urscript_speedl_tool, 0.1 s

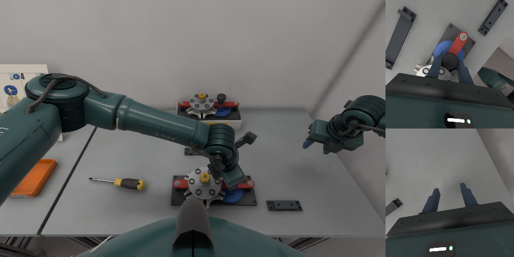R 398 446 350, 13 95 29, 93 -1 -38, 50. L 112 479 258, 27 96 11, 35 1 -94, 37. Base. Head 0 46. Camera 565, 0 72 70, 100 0 0

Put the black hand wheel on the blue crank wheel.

speedl(in_tool([0.000, 0.000, 0.000, 0.00, 0.00, 0.00]), a=5) # right
rq_move(140) # right
speedl(in_tool([0.000, 0.000, 0.000, 0.00, 0.00, 0.00]), a=5) # left
rq_move(135) # left
set_base([0.000, 0.000, 0.00])
set_head([0.00, 0.00])
